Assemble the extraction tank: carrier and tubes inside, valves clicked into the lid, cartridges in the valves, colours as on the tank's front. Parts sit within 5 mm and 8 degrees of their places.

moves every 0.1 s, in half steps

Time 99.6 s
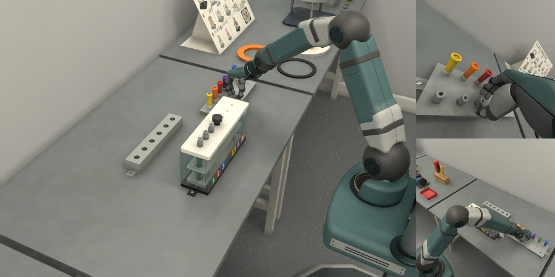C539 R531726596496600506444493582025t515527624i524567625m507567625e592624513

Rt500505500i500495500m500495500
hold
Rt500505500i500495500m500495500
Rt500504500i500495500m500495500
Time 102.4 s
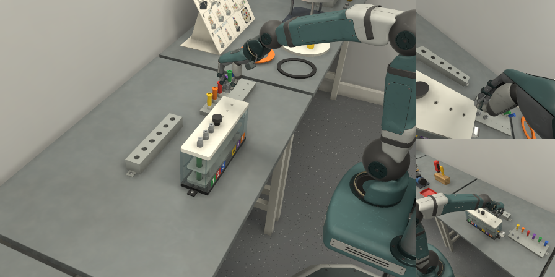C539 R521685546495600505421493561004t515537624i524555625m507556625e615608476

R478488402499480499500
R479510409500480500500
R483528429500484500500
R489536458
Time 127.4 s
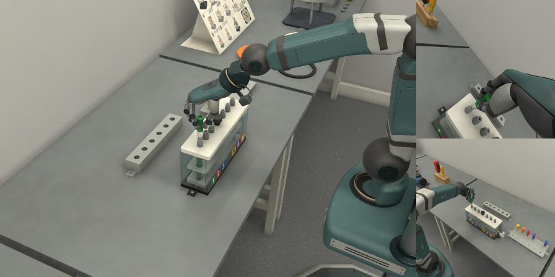C539 R501681491492600503402491517005t515536624i524553625m506559625e618608472

R500512500
R500512500
R500514500t501517494m500489494
R500516500
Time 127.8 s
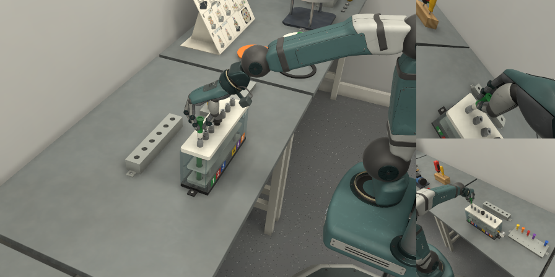C539 R501682491491600503402491517005t515536624i524553625m506559624e618607472

R500516500
R500518500
R501520501
R501526501
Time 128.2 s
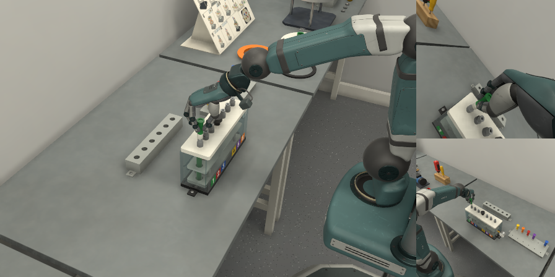C539 R501684491491600503402491517005t515536624i524553625m506559624e617607472

R499526501
R499524501t502519493i497491496m500491497
Ri499497498
hold
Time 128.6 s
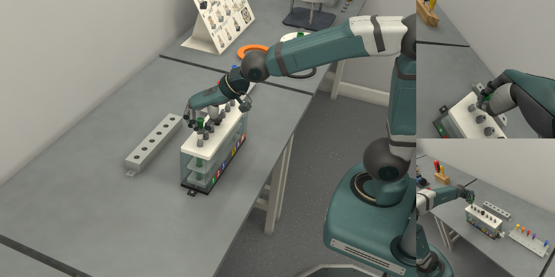C539 R501686491492600503402491517000t518539623i522548623m507561625e616608472

Rt499516493i500498499m499488495
Rt498510496i499497499m499491496
R501502501t499503499i499498499m500497499
R501496501t500499500i499500499m500501500
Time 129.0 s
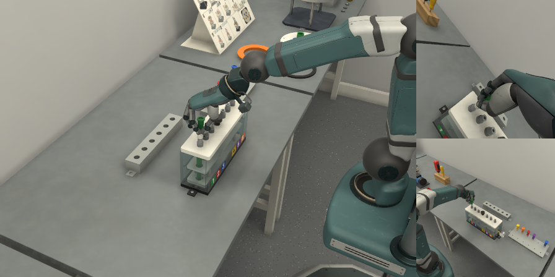C539 R501686491492600503402491517001t518538623i522549623m507561625e616608472

R501494501t500497500i500502499m500503500
R500492500t500496500i500504500m500505500
R500474500t499488501i502515502m500511500
R500452503t498488501i501516502m500507500
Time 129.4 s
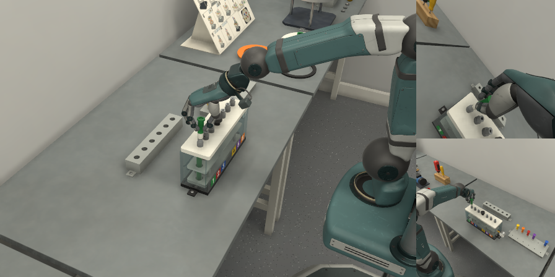C539 R501682491492600503402491517018t517531624i523559624m507569625e617608472

R502430515500504500500t498492501i501513502m499502500
R505420537500508500500
R509440567500516500500
R514472596499522499500i500501500
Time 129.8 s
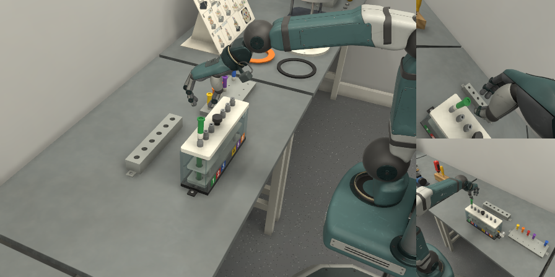C539 R503668501492600504404491525028t516525624i524568625m506569625e620607471

R515502612499526499500i500501500
R516518617500526500500
R516528617500526500500
R518534615500524500500
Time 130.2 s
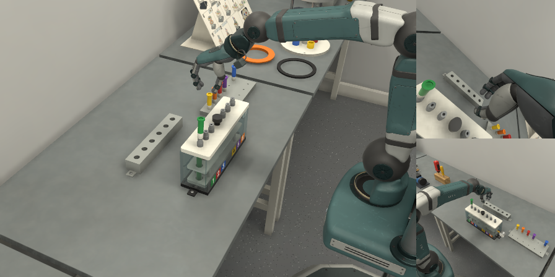C539 R505672524494600504410493543028t515525624i524568625m506569625e616608473

R516536617500524500500
R519536616500524500500
R519538616499522499500
R518538615500522500500
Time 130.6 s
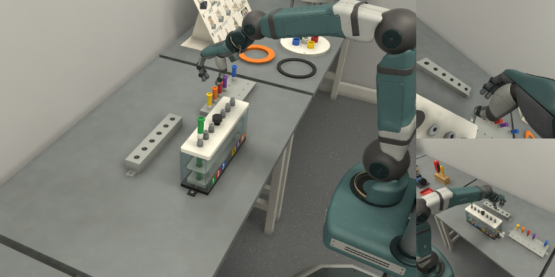C539 R509679547495600504419494558028t515525624i524568625m506569625e608609480

R518536615500520500500
R521536615500520500500
R519538614500520500500
R518538615500518500500
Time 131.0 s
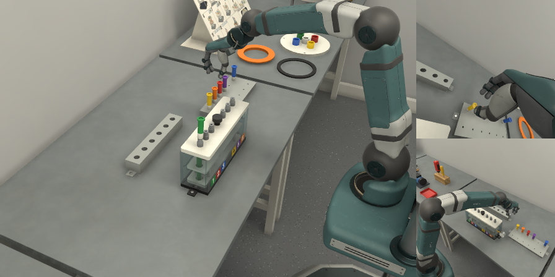C539 R512687570496600504428495569028t515525624i524568625m506569625e600612490

R518538615500518500500
R518538612500516500500
R517546607501514501500
R517560598501514501500
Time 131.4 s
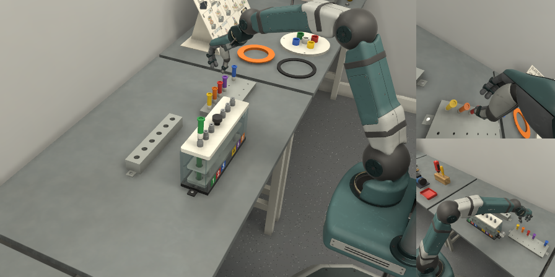C539 R515696593497600504436495577028t515525624i524568625m506569625e593619504

R514580577500510500500
R510596555500506500500
R506594529501504501500
R504580514
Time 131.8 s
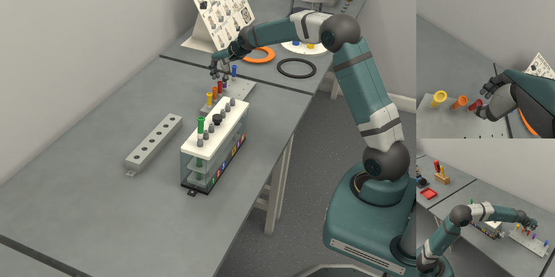C539 R517714602497600504440495580028t515525624i524568625m506569625e588627514

R502556504
R501538499
R501518499
hold
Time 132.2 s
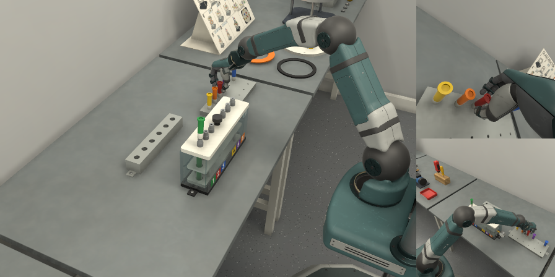C539 R517721603497600504440495580028t515525624i524568625m506569625e586629517

hold
R500500500
Rt500505500i500495500m500496500
hold
Ri500495500m500496500
Rt500504500i500495500m500496500
